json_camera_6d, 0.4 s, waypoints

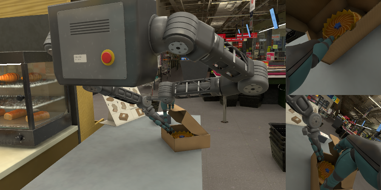R 124 96 1236, 10 85 52, 16 -53 83, 96, tips 15 -13 123, 21 106 124, 4 107 125, -12 106 122. L 90 247 1465, -10 98 16, -99 -8 -13, 29, tips 55 -105 74, 27 -143 97, 6 -154 101, -19 -142 98. Base. Camera 1344, -4 -98 -17
{"right": {"position": [0.124, 0.096, 1.236], "rotation": [-0.981, -0.001, 0.192, 0.163, -0.527, 0.834], "gripper": 0.096, "thumb": [0.015, -0.013, 0.123], "index": [0.021, 0.106, 0.124], "middle": [0.004, 0.107, 0.125], "ring": [-0.012, 0.106, 0.122]}, "left": {"position": [0.090, 0.247, 1.465], "rotation": [0.112, 0.176, -0.978, -0.988, -0.083, -0.128], "gripper": 0.029, "thumb": [0.055, -0.105, 0.074], "index": [0.027, -0.143, 0.097], "middle": [0.006, -0.154, 0.101], "ring": [-0.019, -0.142, 0.098]}, "base": [0.000, 0.000, 0.000]}

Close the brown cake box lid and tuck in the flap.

{"right": {"position": [0.124, 0.097, 1.235], "rotation": [-0.982, -0.002, 0.191, 0.163, -0.527, 0.834], "gripper": 0.096, "thumb": [0.015, -0.012, 0.123], "index": [0.021, 0.106, 0.124], "middle": [0.004, 0.106, 0.126], "ring": [-0.012, 0.107, 0.122]}, "left": {"position": [0.088, 0.253, 1.461], "rotation": [0.103, 0.171, -0.980, -0.988, -0.101, -0.121], "gripper": 0.028, "thumb": [0.056, -0.104, 0.075], "index": [0.027, -0.143, 0.097], "middle": [-0.002, -0.149, 0.107], "ring": [-0.006, -0.146, 0.095]}, "base": [0.000, 0.000, 0.000]}
